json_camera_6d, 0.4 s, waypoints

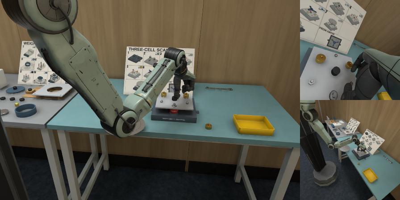R 156 -21 1072, 2 89 46, 56 -39 73, 23, tips 22 27 129, 22 85 131, 8 52 89, -14 48 79. Base. Camera 1405, 0 -90 -44
{"arm": {"position": [0.156, -0.021, 1.072], "rotation": [-0.828, -0.245, 0.504, 0.560, -0.394, 0.729], "gripper": 0.023, "thumb": [0.022, 0.027, 0.129], "index": [0.022, 0.085, 0.131], "middle": [0.008, 0.052, 0.089], "ring": [-0.014, 0.048, 0.079]}, "base": [0.000, 0.000, 0.000]}

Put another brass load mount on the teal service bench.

{"arm": {"position": [0.086, -0.050, 1.139], "rotation": [-0.834, -0.243, 0.496, 0.552, -0.403, 0.730], "gripper": 0.023, "thumb": [0.023, 0.026, 0.128], "index": [0.022, 0.086, 0.130], "middle": [0.008, 0.052, 0.090], "ring": [-0.014, 0.049, 0.079]}, "base": [0.000, 0.000, 0.000]}
